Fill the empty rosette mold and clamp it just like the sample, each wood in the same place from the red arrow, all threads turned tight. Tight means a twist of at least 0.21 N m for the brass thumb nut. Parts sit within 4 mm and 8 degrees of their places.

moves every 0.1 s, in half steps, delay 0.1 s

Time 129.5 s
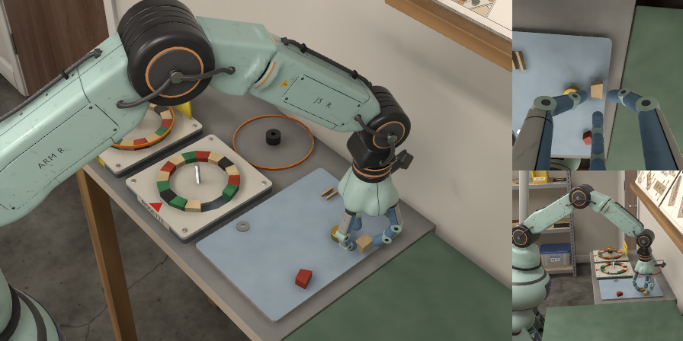C544 R540744454500600499523499403035t500474646i522513647m478513646e469637433

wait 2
R499510501500504500500
R499520501500506500500i499500500
R499522501500504500500t500503499i495497498m504498498
R501518501t500503500i496498500m504498500
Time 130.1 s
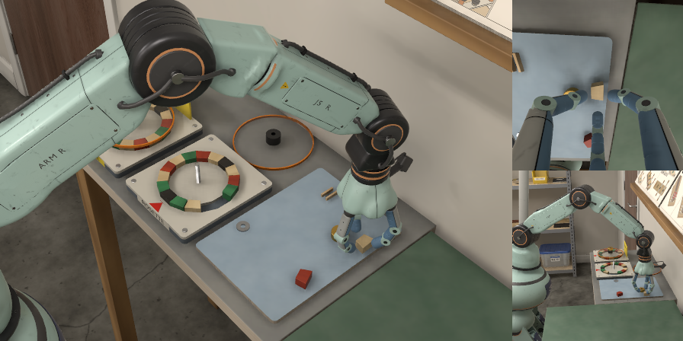C544 R540746454500600499521499402035t500474646i522513647m478513646e470638434

R500514500t500503501
Rt500503501i499499501
R500502500t500501500i498499500m501499500
Rt500504499i493496498m506497498
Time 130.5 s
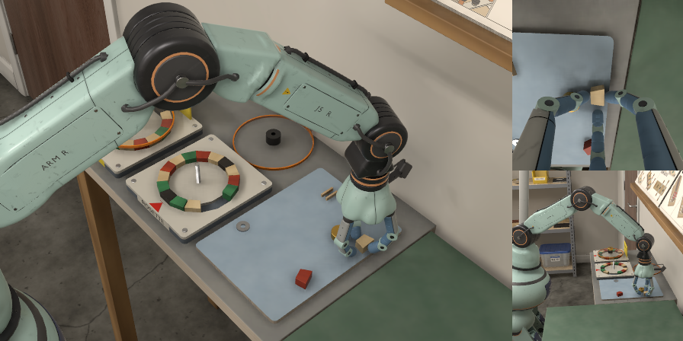C544 R540749455500600499520499402027t500478647i518511647m482511646e471639434

Rt500501500i498499500m501499500
Rt500504499i496497498m504497498
Rt500505498i496497497m504498498
Rt500506498i495496497m505497498
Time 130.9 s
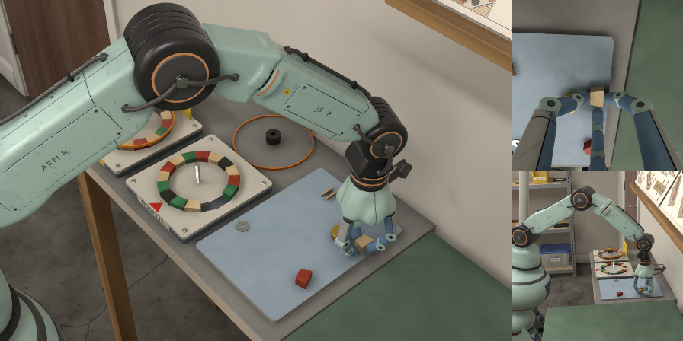C544 R540749455500600499520499402021t500480646i515510646m485509645e471639434

hold
Ri497495498
hold
hold
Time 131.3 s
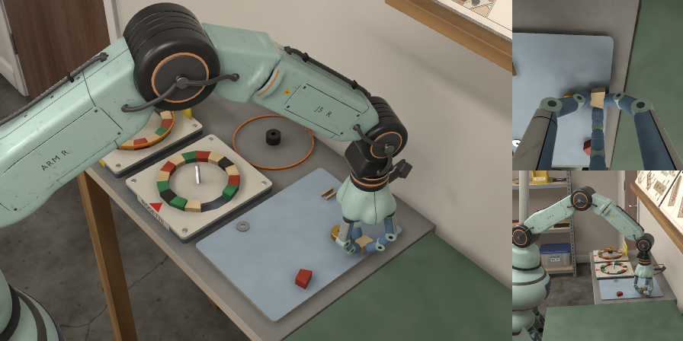C544 R540749455500600499520499402016t500481646i514510645m489506644e471639434

R500492500
R500482500
R497474500
R490470504
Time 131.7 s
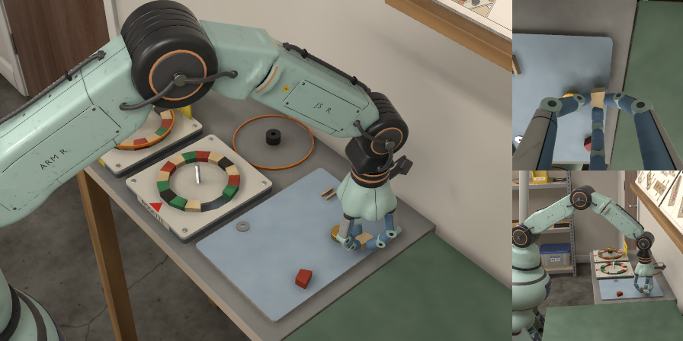C544 R540747455500600499520499402016t500481646i514510645m489506644e470638434

R469470514499500499500
R441476526497500497500
R414486536496500496500i498494498
R393494543496500496500
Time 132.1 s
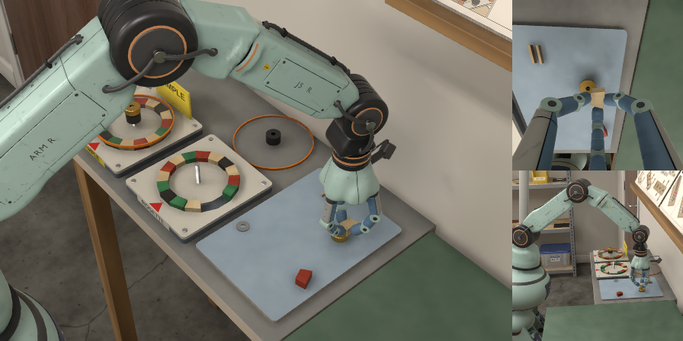C544 R531741459502600498520497402016t500481646i514510645m489506644e464631435

R383498547494500497500
R381502549493500496500
R381504549494500494500
R381506549496500496500
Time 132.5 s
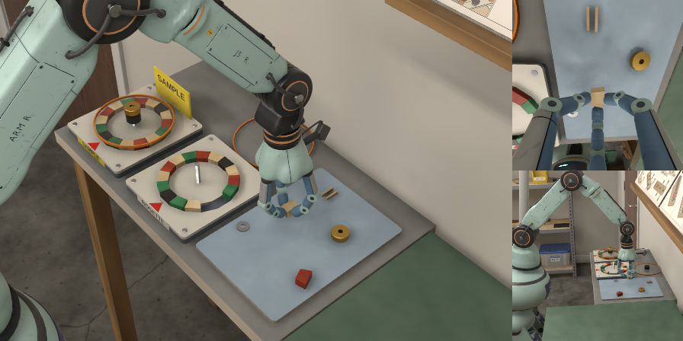C544 R506741469506600493520492402016t500481646i515509645m490506644e450619440

R390508546494500497500
R401508540494500497500
R427506532
R452506520
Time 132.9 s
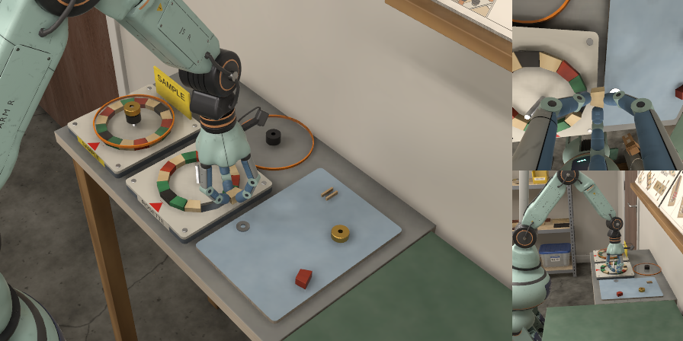C544 R483743478510599489520488403016t500481646i515509645m490506643e438614445

R477504509500500500500
R493500501
hold
hold
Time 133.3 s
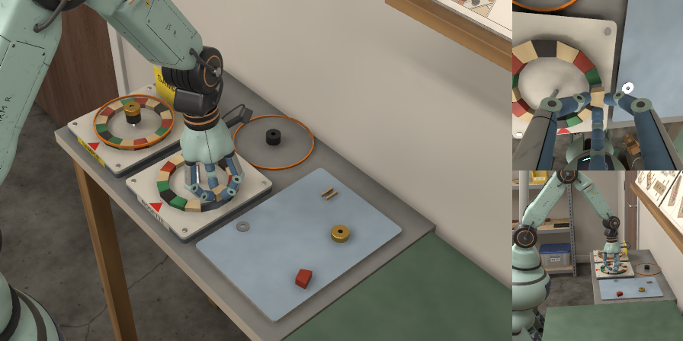C544 R478743480510599489520487403016t500481646i515509645m490506643e436613447

hold
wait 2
R501504499501498501500
R501508499503498503500
R501512499
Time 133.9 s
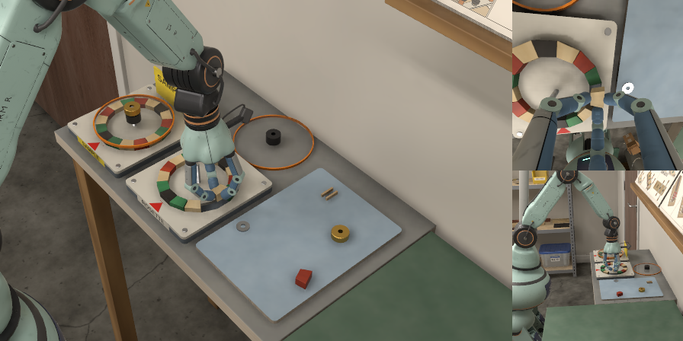C544 R478744480510599490521488403016t500481646i515509645m490506643e436613447

R500514500
R500514500
R499512501
R499508504
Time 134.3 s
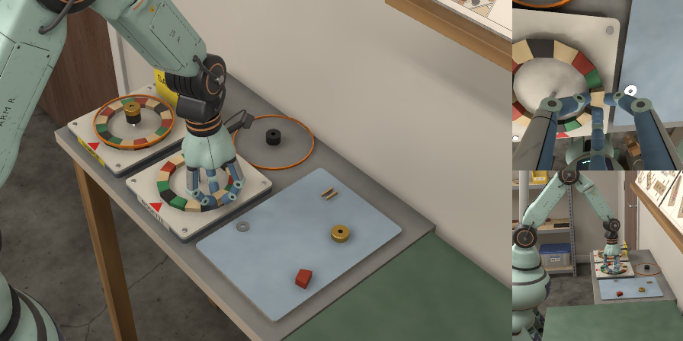C544 R479746479509599491521489403016t500481646i515509645m490506643e437615448

R497504506501500501500
R499502501506500506500
R503502497510500510500i498496499
R504502496514500511500t500501500i499498500
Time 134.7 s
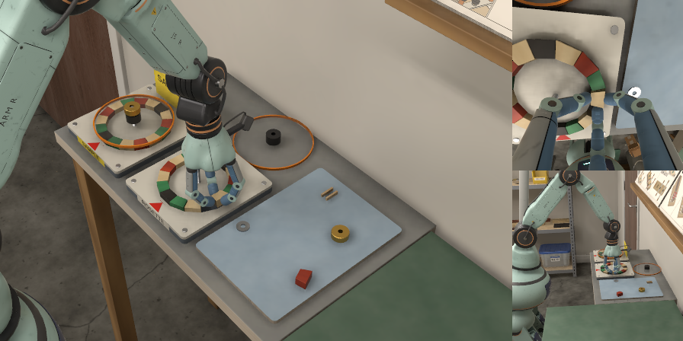C544 R478748480507599492521491403016t500481646i515510645m490506643e438615448

R504500496514500511500t500499500i501500500m499501500
Rt500496500i502501499m497502500
R501500499503500503500i503501499m496502500
hold
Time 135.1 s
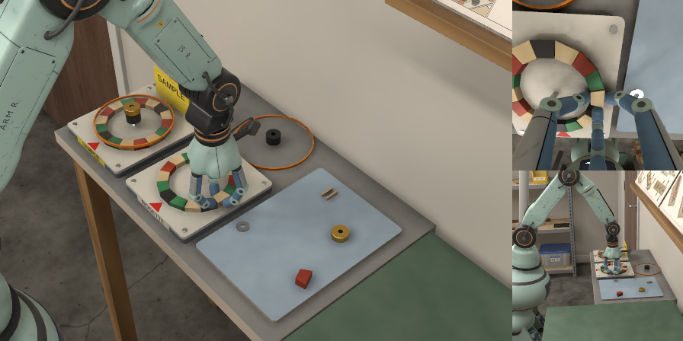C544 R479748480500600501522501402019t500479646i516510646m489507643e440615445

Rt500499500i502501501m496502501
Rt500499500i502501501m495503502
R500498500m495503502
R500492500m496503502
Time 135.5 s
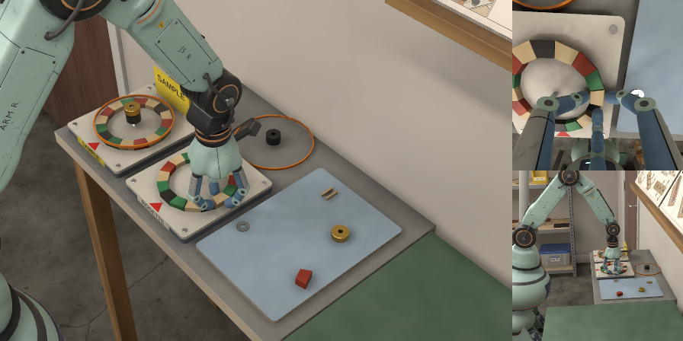C544 R479748480499600501522501402026t500477646i519511646m484509644e441615445

R500486500t500498501i503501501m496502502
R501478499t500498500m497502501
R508472491497498500500t500498500
R527472470490492504500
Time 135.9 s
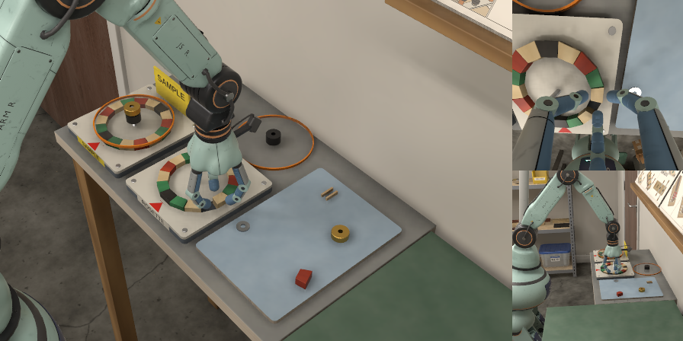C544 R479745479499600501522501402033t500475647i521512647m479512647e439614444

R545480446483486509500
R566492425477480511500
R579498412475476514500
R581504406472476517500
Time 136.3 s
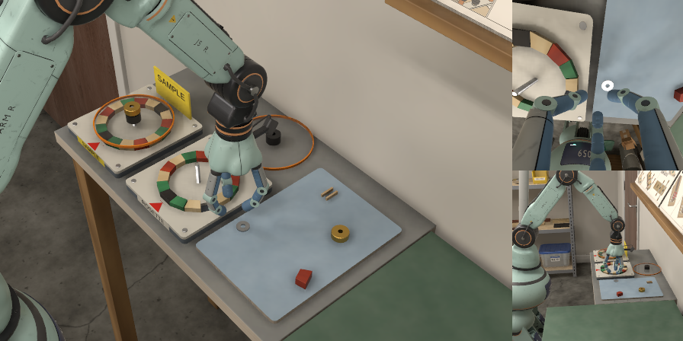C544 R488740468494599490532492405035t500474646i522513647m478513647e443615441

R580510405473476519500
R581514406473476519500
R574514413475478517500
R558514433480482514500
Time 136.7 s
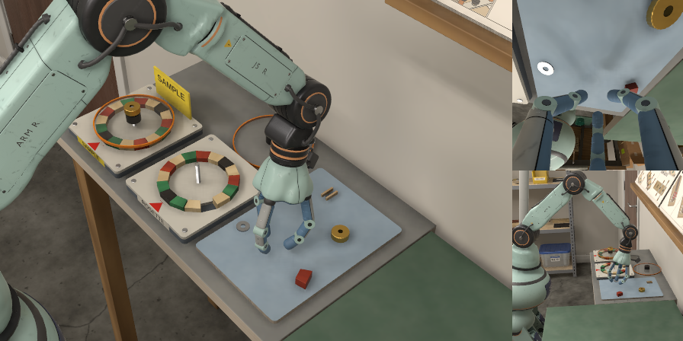C544 R505742447484594470550481415035t500474646i522513647m478513647e457625439

R538510456487488510500
R520506477493494504500
hold
hold
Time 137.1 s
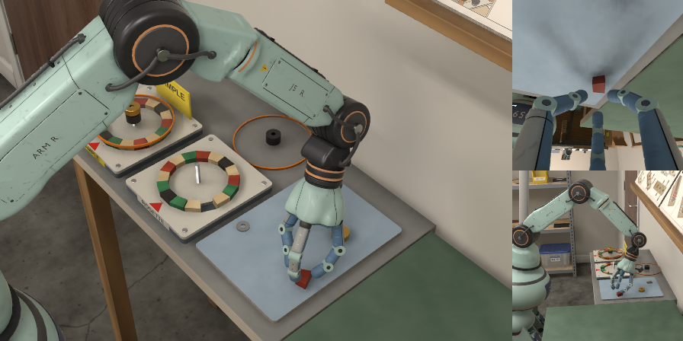C544 R514743436480589459559477422035t500474646i522513647m478513647e465633438

hold
hold
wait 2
R501508501500498500500
R503518503500496500500i499500500
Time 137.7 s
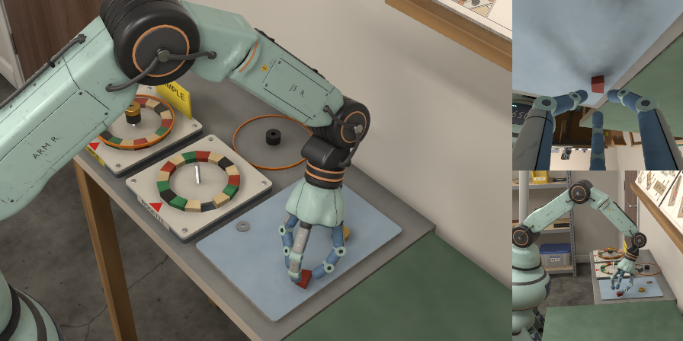C544 R514744436480589458559477423035t500474646i522513647m478513647e465633438

R501522501t500503499i495497498m504497498
R500520500t500504500i496498500m504498500
R500512500t500504500
R500506500t500499501i500500501m499501501
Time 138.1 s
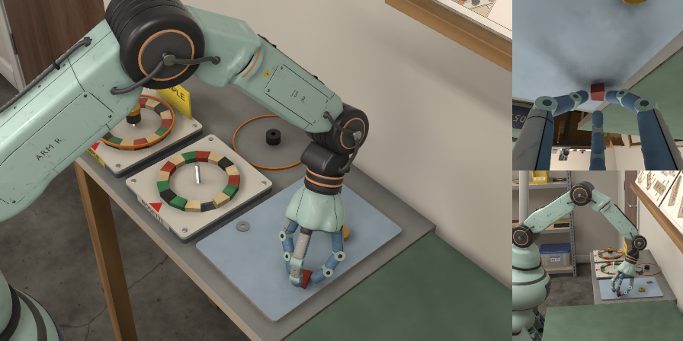C544 R515748437481589458560477424029t500477646i519511646m481511646e466635439

Rt500503499i495497498m504497498
Rt500499500i499500500m500499500
Rt500503499i496497498m504497499
Rt500505498i495497497m505497498
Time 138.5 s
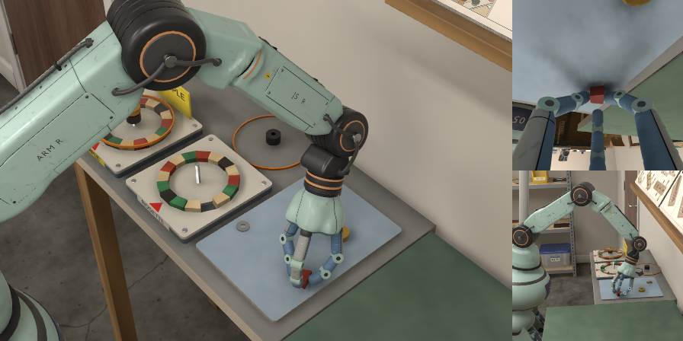C544 R515748437481589458560477424024t500479646i516510646m483510645e466635439

hold
Rt500504499i496497498m504498498
Ri497496499
hold
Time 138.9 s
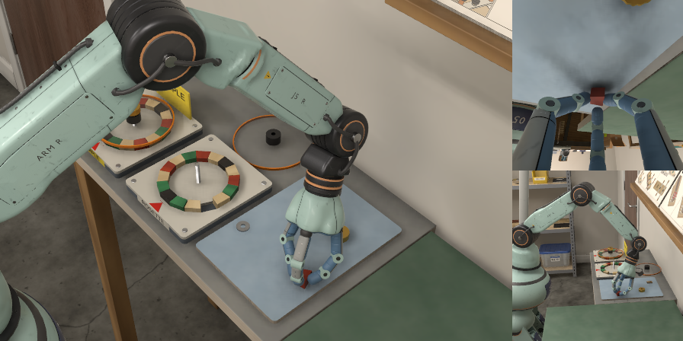C544 R515748437481589458560477424018t500480645i514510645m488507644e466635439

Rt500504499
R500498500i497495498
R500492500
R500484500
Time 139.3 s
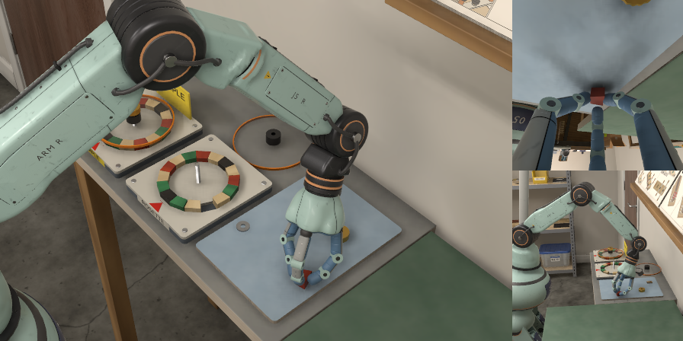C544 R515748437481589458560477424017t500481646i514510645m488506643e466635439

R499474501500502500500
R492468509500506500500
R470470530500516497500
R448476553499528496500
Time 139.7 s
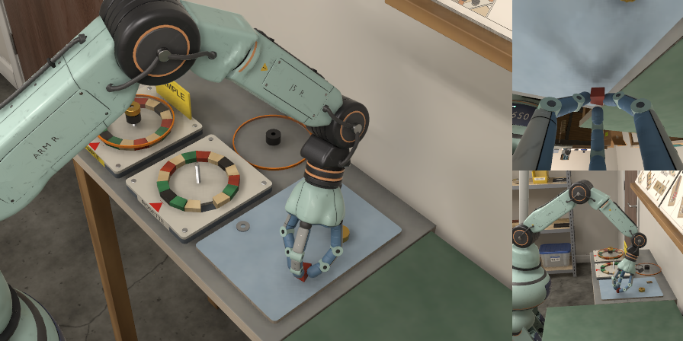C544 R514743437480589459559477422017t500481646i514510645m488506643e464632438

R427486574497540494500
R416496585496548493500
R407502591494554494500
R407506591494554494500
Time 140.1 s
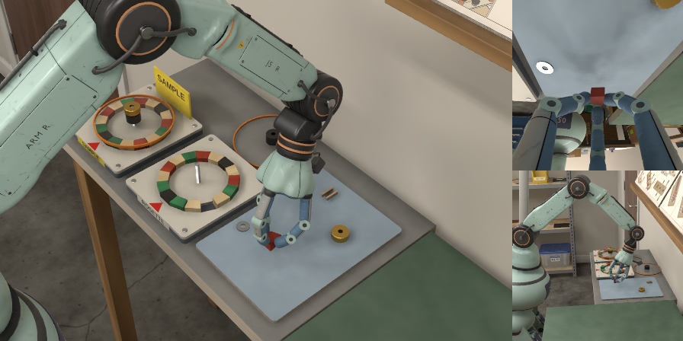C544 R499740452474589463534473410017t500481646i514510645m488507643e457628443

R410508591493552496500
R416510583493548499500
R434510564494538500500
R458506543496526499500t500505498i497494498m501499500
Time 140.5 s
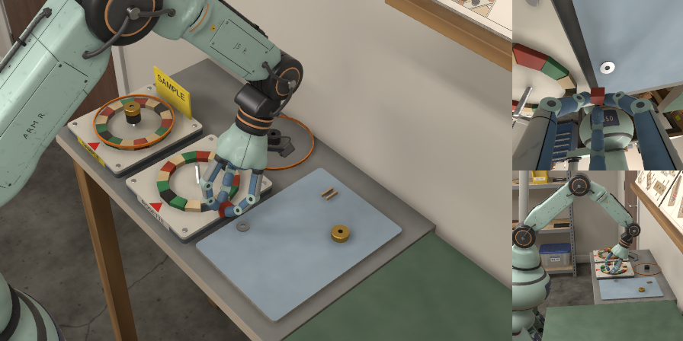C544 R479741472465589470497467406017t500481646i514510645m489507643e452627451

R479504521
R493502507500504500500
R500500500501502501500
hold
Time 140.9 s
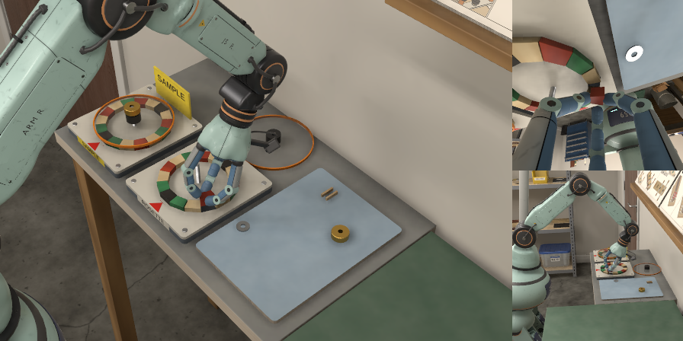C544 R473742478462588472486465408016t500481646i514509645m489506643e450628454

hold
hold
hold
R503504500503498503500
R504508499506498506500
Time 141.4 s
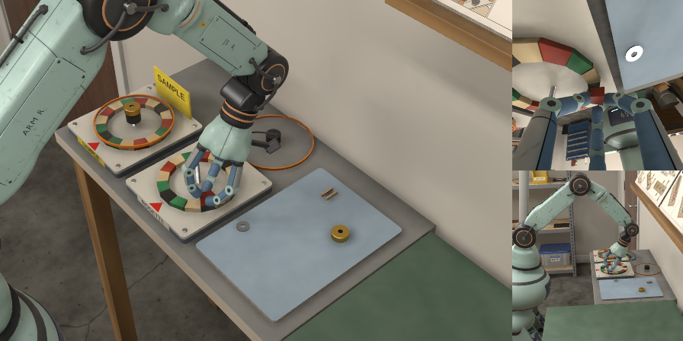C544 R473742477462588473486465407016t500481646i514509645m489506643e450627453

R503512500
R500516500
R499516501
R499512504
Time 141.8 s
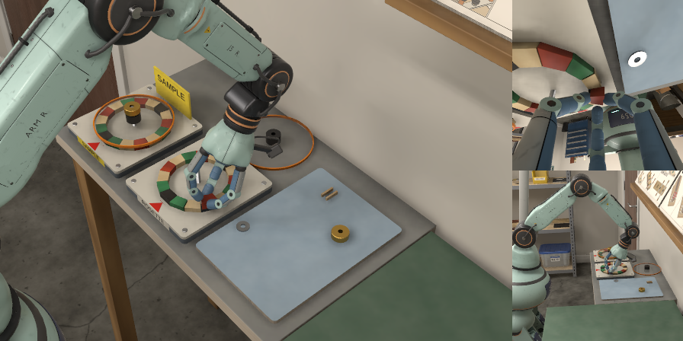C544 R474745477460588475487467406016t500481646i514509645m489506643e452629453

R500506506
R499502504
R499502501507500501500
R501502499516500504500t500504499i498496499
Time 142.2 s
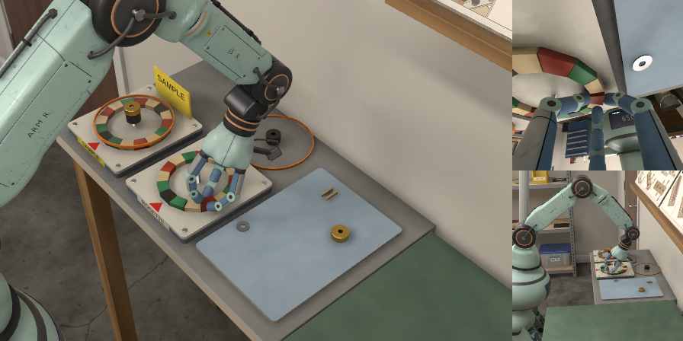C544 R474746478460588475487467406016t500481646i514509645m489506643e452630454

R503500494517500506500t500501500i499498500
R501502493517500506500t500498500i501500500m499501500
Rt500496500i503501500m497502500
hold
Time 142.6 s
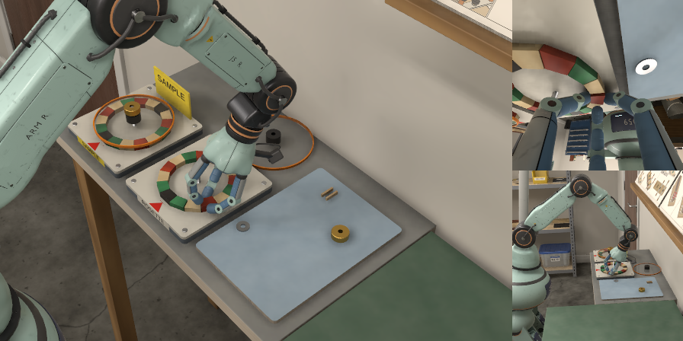C544 R474747478456589485488478403017t500480646i515510646m489506643e453629451

hold
hold
R500492500
R501484501t500493500i505503500m493504501
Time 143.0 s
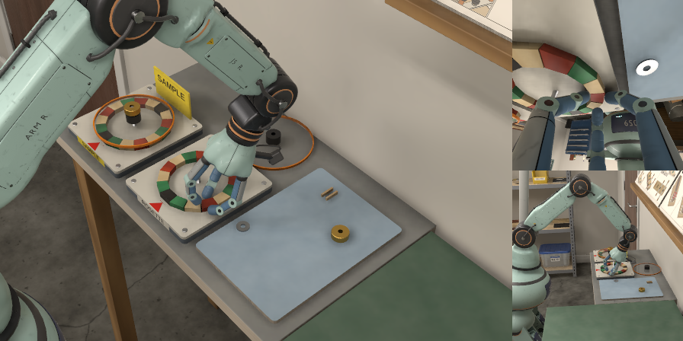C544 R474747478456589486488479403023t500478646i517511646m487507643e453629451

R503476503503498500500i507504500m490506502
R507472510504492499500i507503500m490506502
R520474534514474494500m493504502
R537480562527452490500t500499501
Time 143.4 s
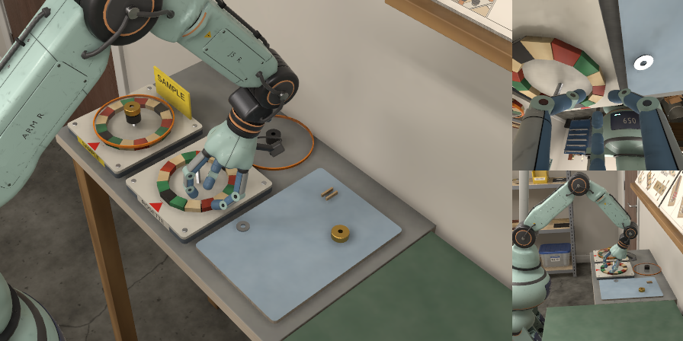C544 R475742479457589486491481402038t500471646i523514646m478512645e452626449

R553488586534432486500
R563498601535418481500i501501501m499501501
R567508606532410479500
R567514609530408476500
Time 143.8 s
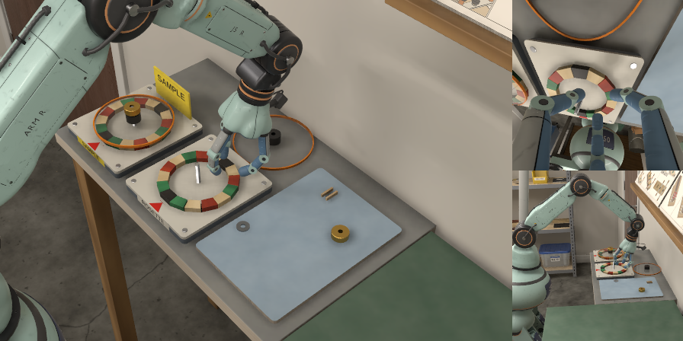C544 R486739496472595490537502407043t500470647i525515646m475514646e451630455

R566518607525410474500
R560520599520416474500
R547518575514434480500
R533514549508456486500
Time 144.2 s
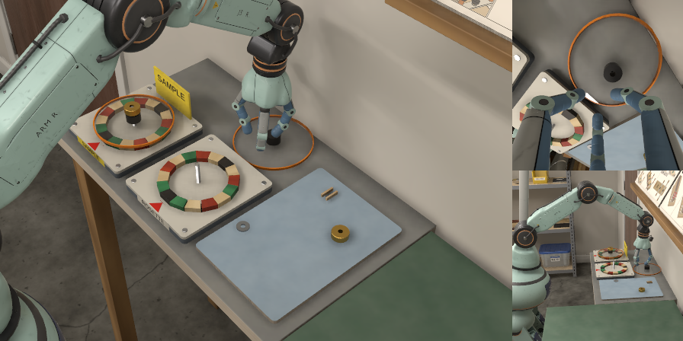C544 R500743519493600497587504452044t500470647i526515647m474515647e452641465

R517508525503478491500
hold
hold
hold
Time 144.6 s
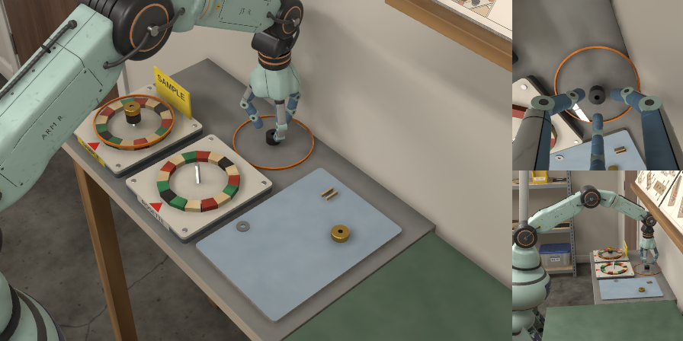C544 R505745526500600499596499471044t500470647i526515647m474515647e452646468

hold
hold
hold
R500512500
R500524500t500502499i498499499m502499499
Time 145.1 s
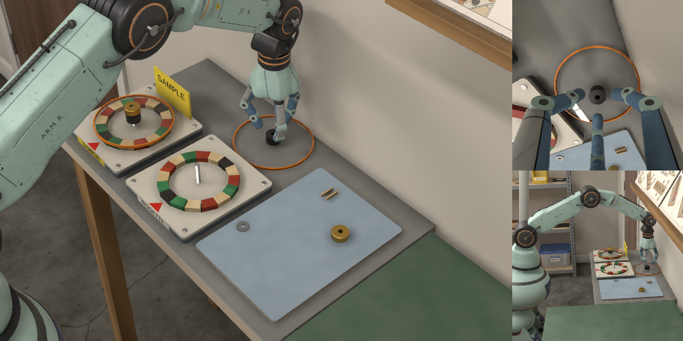C544 R505745526500600499596499471044t500470647i526515647m474515647e452645468

R500526500t500505498i494496498m506496498
R500520500t500504500i496498500m503498500
R500512500t500502499i497498499m503498499
R500506500t500501501i500500501m500500501
